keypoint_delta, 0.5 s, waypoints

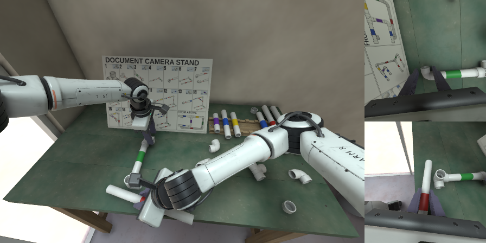R -136 516 161, -53 83 17, 31 0 95, 26. L -134 488 412, 2 99 14, -9 14 -99, 46. Base. Head -10 44. Camera 537, 0 69 72, 100 0 0

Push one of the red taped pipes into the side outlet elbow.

R500500500508500524492500475 L502531504498499501499499501 B500500500
